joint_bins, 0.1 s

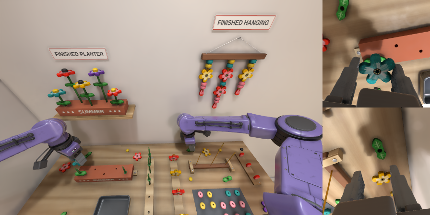R joints 110 54 61 115 -60 -108 23, 454 -276 88, 0 -31 -95, 94 -32 10, 42. L joints 130 63 47 110 -48 -93 35, 473 306 139, 0 0 -100, -54 -84 0, 51. Torso joints 712. Base. Camera 135 -20 642, 78 -18 -60, -22 -97 0

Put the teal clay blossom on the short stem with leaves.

124 128 128 127 122 130 122 113 128 128 128 128 129 127 128 110 127 128 128 128
